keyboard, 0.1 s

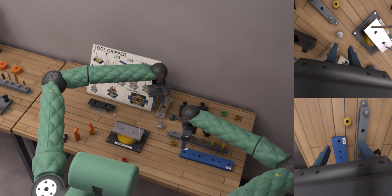R 195 1469 1061, -7 100 2, 19 -1 98, 76. L 67 1386 1225, 2 99 -16, -98 -1 -18, 30. Base. Camera 1566, 0 74 68, 100 0 0

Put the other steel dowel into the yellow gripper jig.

R> d21 f2 s11 e1 l1 L> d15 f13 s13 k1 q1
